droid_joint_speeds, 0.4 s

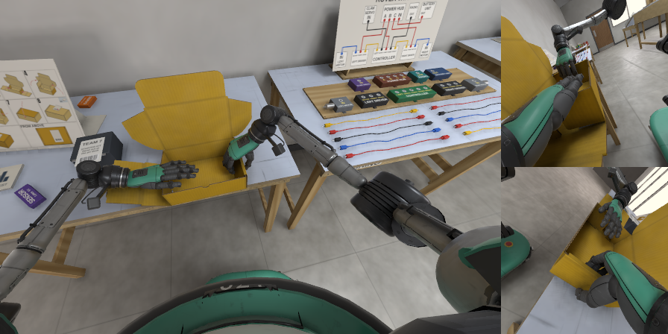R joints 46 16 -47 71 72 -78 -68, 485 -10 808, 1 -1 -100, -18 98 -1, 31, tips 15 32 125, 21 78 125, 4 77 125, -12 75 122, -27 70 109. L joints 13 39 -15 79 105 -77 -77, 412 214 794, -12 -46 -88, -30 86 -41, 28, tips 52 -105 74, 27 -144 97, 4 -153 102, -18 -145 97, -41 -127 79. Torso joints 292. Base. Head -5 50. Camera 107 -6 1337, 58 -6 -81, -9 -100 1

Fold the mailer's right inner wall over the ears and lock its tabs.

[0.01, 0.02, 0.01, 0.05, 0.01, -0.03, 0.03, 0.75, 0.000, 0.012, 0.000, 0.000, 0.000, 0.000, 0.000, 0.000, 0.000, 0.000, 0.000, 0.000, -0.001, 0.002, 0.000, -0.01, 0.00, 0.00, 0.01, 0.00, 0.00, 0.00, 0.70, 0.000, 0.000, 0.000, 0.000, 0.000, 0.000, 0.000, 0.000, 0.000, 0.000, 0.000, 0.000, 0.001, 0.004, 0.009, 0.000, 0.000, 0.000, 0.000, 0.00, 0.00]
